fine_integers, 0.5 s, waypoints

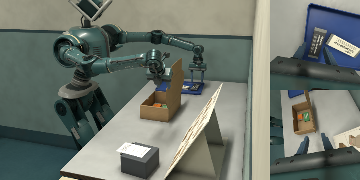R 601 -227 235, -5 64 -77, 100 8 0, 41. L 568 440 57, 2 -11 -99, -99 -11 -1, 55. Base. Camera 1123 -1504 699, -44 83 -33, 89 46 -3
60090,-22678,23470,-17354,-18819,-6274,4054,56754,43980,5650,22853,-20481,1404,5544,0,0,0

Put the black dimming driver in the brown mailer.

60092,-22679,23462,-17355,-18818,-6275,4054,56021,44312,1949,22585,-20780,1302,5844,10,2,0
